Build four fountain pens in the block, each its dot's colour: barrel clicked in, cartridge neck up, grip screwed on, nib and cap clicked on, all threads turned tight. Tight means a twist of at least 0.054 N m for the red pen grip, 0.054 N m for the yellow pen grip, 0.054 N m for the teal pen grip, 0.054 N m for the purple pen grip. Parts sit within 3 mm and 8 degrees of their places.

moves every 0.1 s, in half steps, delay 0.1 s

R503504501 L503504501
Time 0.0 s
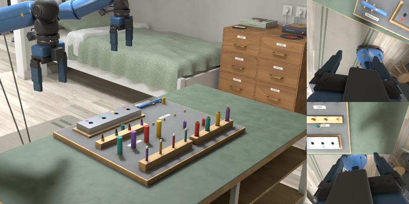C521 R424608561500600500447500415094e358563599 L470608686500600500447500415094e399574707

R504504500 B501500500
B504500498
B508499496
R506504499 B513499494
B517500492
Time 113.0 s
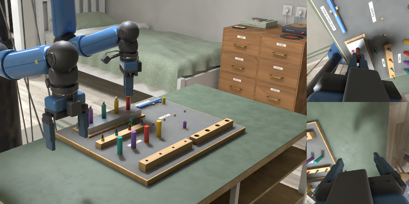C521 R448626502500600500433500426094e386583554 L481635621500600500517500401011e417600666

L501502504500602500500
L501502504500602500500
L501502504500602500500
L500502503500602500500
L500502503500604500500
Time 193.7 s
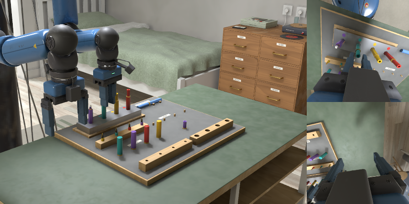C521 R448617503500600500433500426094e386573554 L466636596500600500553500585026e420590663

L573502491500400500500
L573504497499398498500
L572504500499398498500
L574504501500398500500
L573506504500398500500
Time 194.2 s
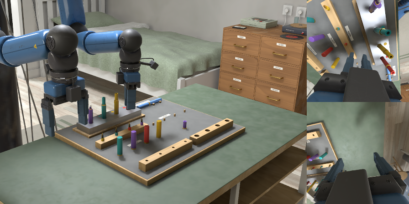C521 R448617502500600500433500426094e386573554 L486637593500600500463500593026e431588653

L575508506502398499500
L573508507502398499500
L573508507499398498500
L573510510499398498500
L571512511500398500500
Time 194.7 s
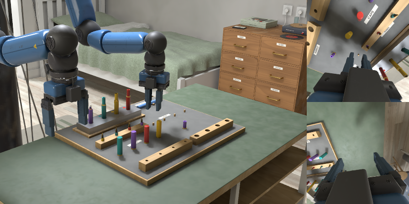C521 R448617502500600500433500426094e386573554 L506638593500600500403500522026e444584646

L571514511500398500500
L571518511500398500500
L569522511500400500500
L559526511500412500500
L546528512500428497500
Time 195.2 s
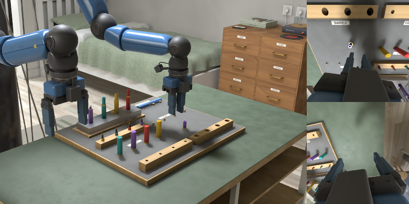C521 R448617502500600500433500426094e386573554 L526643596499600500426499433026e459576641

L529526507500456497500
L514522504
L503514503
L500506503
hold
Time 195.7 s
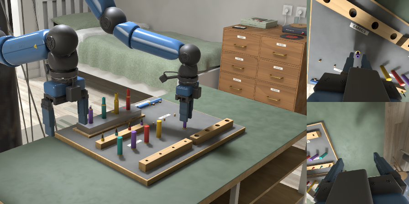C521 R448617502500600500433500426094e386573554 L533649597500600500454500411026e466570638

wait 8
L498500501
hold
hold
hold
L497518505
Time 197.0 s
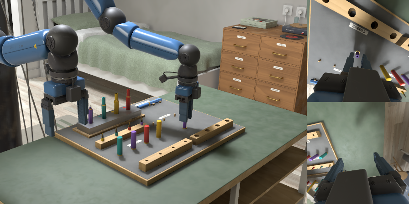C521 R448617502500600500433500426094e386573554 L533649597500600500454500411026e466571638

L497532505
L498534504
L500526503
L500514503
L500504503
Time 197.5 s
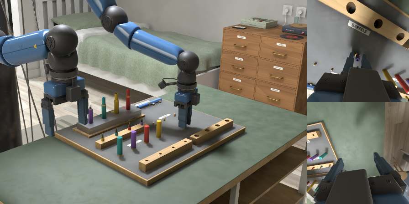C521 R448617502500600500433500426094e386573554 L532655597500600500454500411026e468569637

hold
L500500503500500500482
L500500503
hold
hold
hold
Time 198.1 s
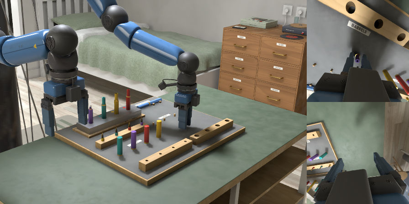C521 R448617502500600500433500426094e386573554 L532655597500600500454500411026e468569637

hold
hold
hold
L498488504
L494472502498496501500
L472458500498484501500
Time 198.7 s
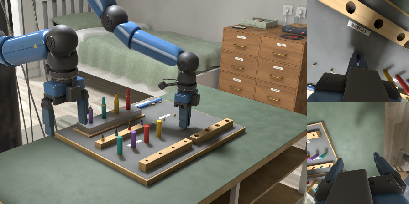C521 R448617502500600500433500426094e386573554 L532654597500600500454500411011e467569638

L446452498500468500500
L424452495500450500500
L410454494500436500500
L401460493500430503500
L401464493500430503500
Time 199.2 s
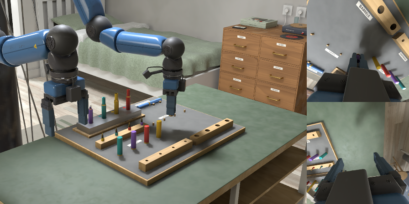C521 R448617502500600500433500426094e386573554 L517641595501600500488500401011e451580644

L403468492500430503500
L401470490501430502500
L400472492500428500500
L398474493498428501500
L396476493500430503500
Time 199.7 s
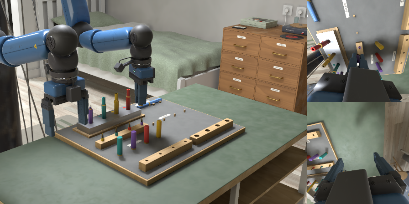C521 R448617502500600500433500426094e386573554 L490632592501600500551500414011e434587650

L397480491500430503500
L397484491498430501500
L397488491498432501500
L407498494500440503500
L422510494500450503500
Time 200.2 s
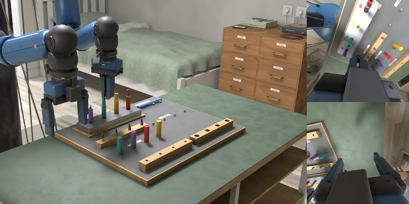C521 R448617502500600500433500426094e386573554 L462626589501600500593499463011e422589658

L449518495501470502500
L476520499500490500500
L491514502
hold
hold
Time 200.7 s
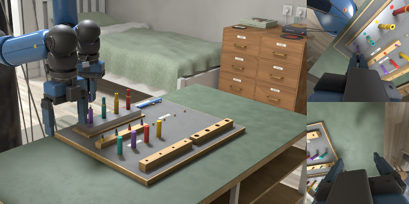C521 R448617502500600500433500426094e386573554 L450629588500600500599500486011e419590662

hold
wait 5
L503502503
hold
hold
hold
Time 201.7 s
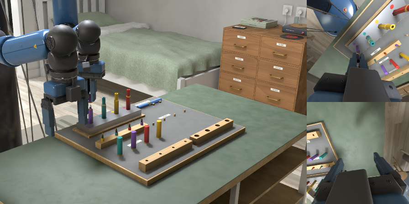C521 R448617502500600500433500426094e386573554 L450629587500600500599500486011e419590662

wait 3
L500508503
L500516503
L500518503
L500518503
L500518503
L501516504
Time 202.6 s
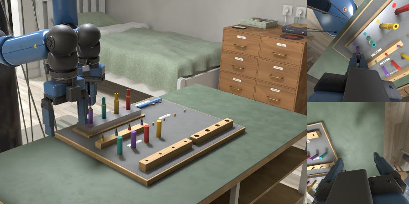C521 R448617502500600500433500426094e386573554 L450632587500600500599500486011e419590662

L501514504
L501512504500508500500
L500506503500544500500
L501506504500582500500
L501506504500600500500
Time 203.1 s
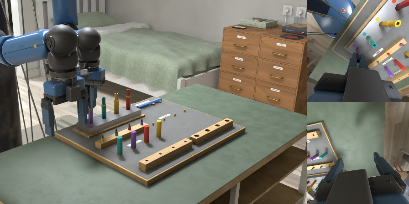C521 R448617502500600500433500426094e386573554 L450635587500600500596500472011e419590663

L501506504500604500500
L501506504500604500500
L501506504500604500500
L501506504500606500500
L501506504500604500500
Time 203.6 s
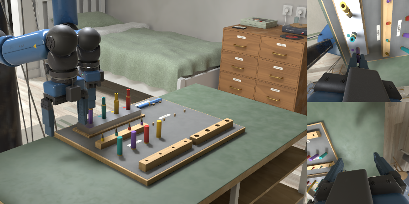C521 R448617502500600500433500426094e386573554 L450635587500600500533500405011e419590663

L501506504500604500500
L501506504500604500500
L501506504500606500500
L501506504500606500500
L500506503500604500500
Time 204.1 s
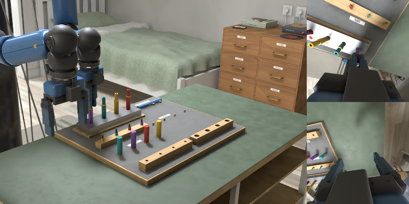C521 R448617502500600500433500426094e386573554 L450635587500600500440500420011e419590663

L500506503500604500500
L501506504500604500500
L501506504500604500500
L501506504500606500500
L500506503500606500500
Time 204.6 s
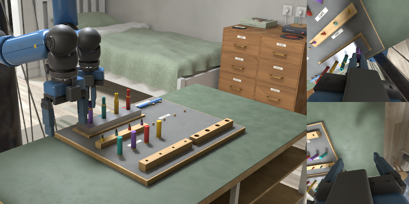C521 R448617503500600500433500426094e386573554 L450635587500600500400500505011e419590663

L500506503500604500500
L501506504500604500500
L501506504498604501500
L501506504500604500500
L500506503499606498500
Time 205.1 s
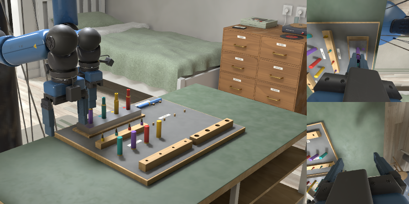C521 R448617502500600500433500426094e386573554 L450635587500600500448500586011e419590663

L500506503500606500500
L501506504500604500500
L501506504500604500500
L501506504500606500500
L501506504500598500500
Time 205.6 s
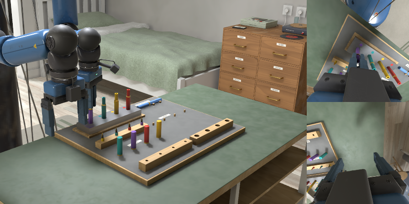C521 R448617502500600500433500426094e386573554 L450635587500600500542500591011e419590663

L501506504500560500500
L501506504500522500500
hold
hold
L500502503
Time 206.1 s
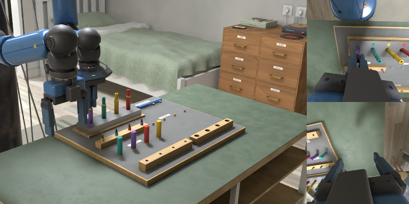C521 R448617502500600500433500426094e386573554 L450635587500600500579500561011e419590663

hold
hold
hold
L501504504500498500510
L501504504498490501508
L501504504498452501500
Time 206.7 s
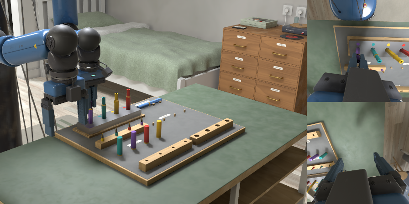C521 R448617502500600500433500426094e386573554 L450635587500600500578500563011e419590663

L501504504500414500500
L501502504500396500500
L500502503500392500500
L500502503500392500500
L501502502500392500500
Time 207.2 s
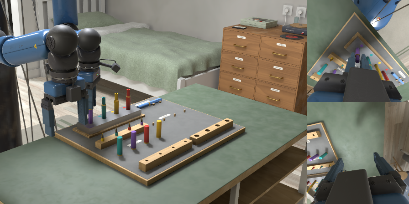C521 R448617502500600500433500426094e386573554 L450636587500600500505500600019e419590663

L503502503500392500500
L501502504500392500500
L500502503500392500500
L500502503500394500500
L500502503498394501500
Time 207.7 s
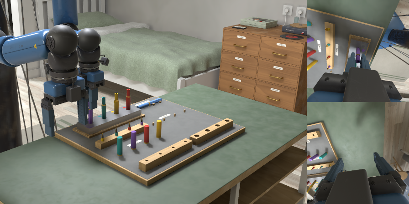C521 R448617502500600500433500426094e386573554 L450636587500600500418500557019e419590663

L501502504498392501500
L501500504500392500500
L500500503500392500500
L500502503500392500500
L500502503498392501500
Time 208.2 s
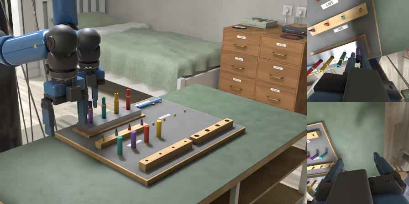C521 R448617502500600500433500426094e386573554 L450635587500600500408500460019e419590663

L500502503498392501500
L501502504500392500500
L501502504500392500500
L500502503498392501500
L500502503498392501500
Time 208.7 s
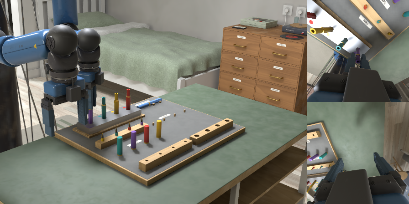C521 R448617502500600500433500426094e386573554 L450636587500600500486500401019e419590663

L501502504500392500500
L501502504500392500500
L500500503500402500489
L500500503498442501500
L501502502498492501500
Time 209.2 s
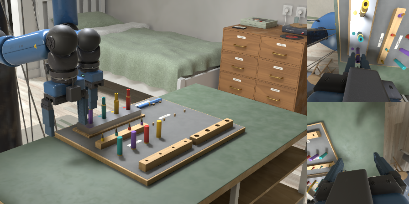C521 R448617502500600500433500426094e386573554 L450635587500600500572500431019e419590663

L501502504500546500500
L501502504500588500500
L501502504500604500500
L501502504499608498497
L501502504499608498497
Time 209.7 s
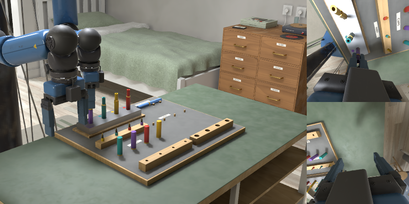C521 R448617502500600500432500426094e386573554 L450635587500600500519500402011e419590663

L500502503500608500497
L501502502500608500497
L501502502499608498497
L500502503499606498497
L500502503500608500504
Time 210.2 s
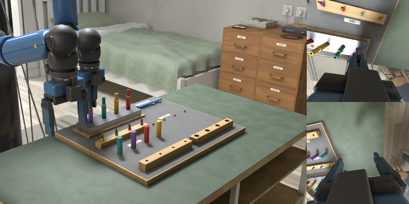C521 R448617503500600500433500426094e386573554 L450635587500600500426500433011e419590663

L501502504500608500500
L501502504500606500500
L500502503499606498500
L500502503499608498500
L501502502500608500500
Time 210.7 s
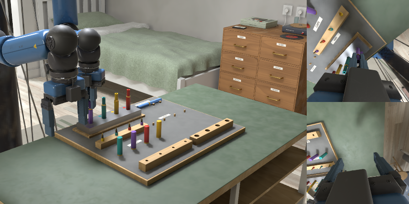C521 R448617502500600500433500426094e386573554 L450636587500600500404500527011e419590663

L501502502500608500500
L501502504498608501500
L501502504498608501500
L500502503499606498500
L500502503499608498500
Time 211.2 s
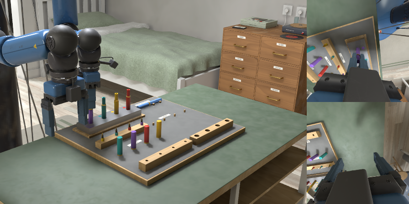C521 R448617502500600500433500426094e386573554 L450636587500600500473500596011e419590663

L500502503500608500500
L500502503500606500500
L500502503500608500500
L500502503500600500500
L500502503500562500500
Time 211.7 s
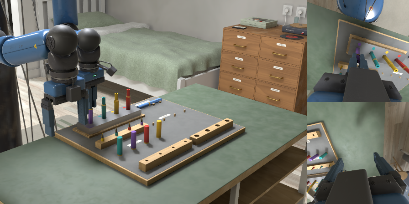C521 R448617502500600500433500426094e386573554 L450636587500600500567500574011e419590663

L501502504498522501500
hold
hold
L500502503500498500510
L500502503500488500508
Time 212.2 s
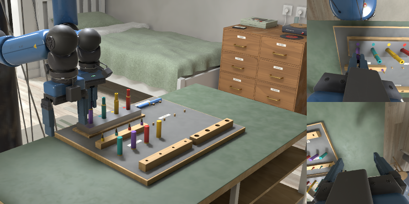C521 R448617502500600500432500426094e386573554 L450636587500600500579500561011e419590663

L500502503500452500500
L500502503500414500500
L500502503500396500500
L501502504500392500500
L503502503498392501500
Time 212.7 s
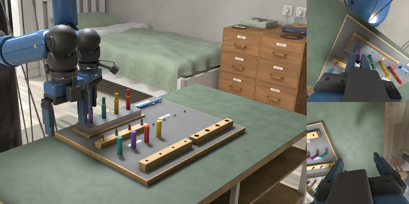C521 R448617502500600500433500426094e386573554 L450636587500600500526500597019e419590663

L503502503498392501500
L500502503500392500500
L500502503500392500500
L500500503500392500500
L501500504500392500500
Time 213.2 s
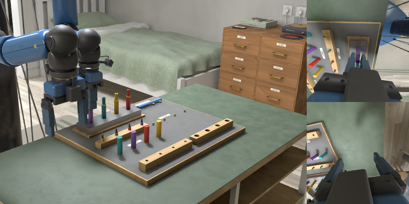C521 R448617502500600500433500426094e386573554 L450636587500600500431500572019e419590663

L500502503498392501500
L500502503498394501500
L501502504501392502500
L501502504501392502500
L500502503500392500500
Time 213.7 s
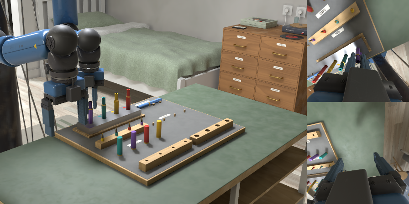C521 R448617502500600500433500426094e386573554 L450636587500600500402500479019e419590663

L500502503500392500500
L501502504500392500500
L501502504500392500500
L500502503500392500500
L500500503498394501500
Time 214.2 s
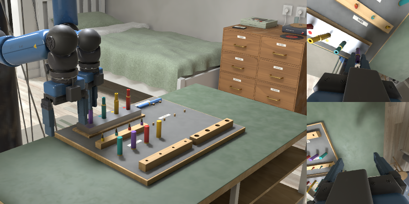C521 R448617502500600500433500426094e386573554 L450636587500600500467500406019e419590663

L500500503498394501500
L501502504500392500500
L501502504500392500500
L500502503500400500489
L500502503500442500500
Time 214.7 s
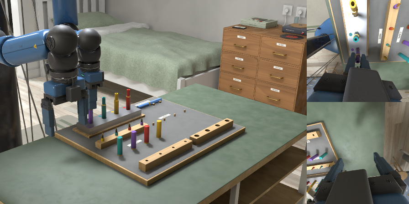C521 R448617502500600500433500426094e386573554 L450636587500600500562500422019e419590663

L500502503500492500500
L501502504500546500500
L501502504499588498500
L501502504499604498500
L501502504500608500500
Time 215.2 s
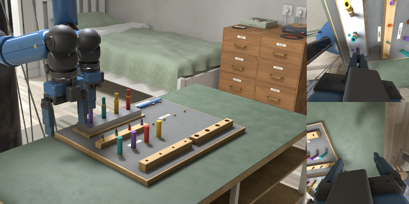C521 R448617502500600500432500426094e386573554 L450636587500600500538500408011e419590663

L501502502500608500500
L501502502500608500500
L500502503500608500500
L500502503500606500500
L500502503500606500500
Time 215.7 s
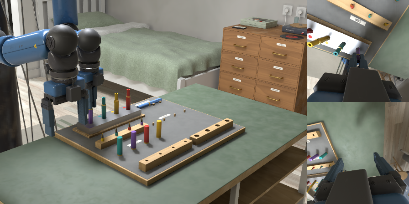C521 R448617503500600500433500426094e386573554 L450636587500600500434500425011e419590663

L500502503499608498500
L501502504499608498500
L501502504500608500500
L501502502500608500500
L501502502500608500500
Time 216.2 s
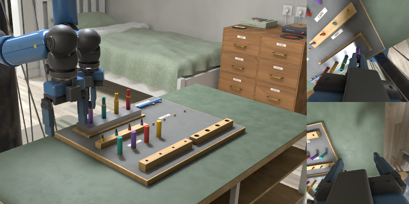C521 R448617502500600500432500426094e386573554 L450636587500600500400500507011e419590663

L500502503500606500500
L500502503500606500500
L500502503500608500500
L500502503500608500500
L501502504498608501500
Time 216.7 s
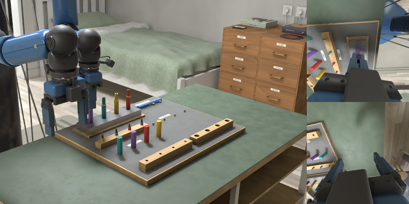C521 R448617502500600500433500426094e386573554 L450636587500600500453500588011e419590663

L501502504498608501500
L500502503499608498500
L500502503499608498500
L500502503500606500500
L501502504500598500500
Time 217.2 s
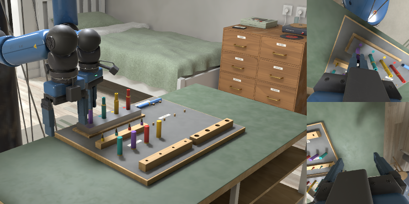C521 R448617502500600500433500426094e386573554 L450636587500600500551500586011e419590663

L501502504498562501500
L501502504498524501500
L500502503500504500500
hold
L500502503500498500508
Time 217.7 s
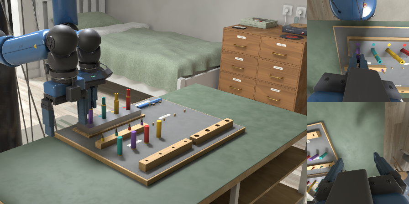C521 R448617502500600500433500426094e386573554 L450636587500600500579500561011e419590663

hold
L501502504500490500500
L501502504500452500500
L500502503500412500500
L500500503500396500500
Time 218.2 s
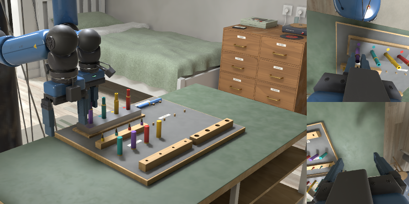C521 R448617502500600500433500426094e386573554 L450636587500600500553500585019e419590663

L500500503500394500500
L501502504500392500500
L501502504500392500500
L500502503500392500500
L500502503500392500500
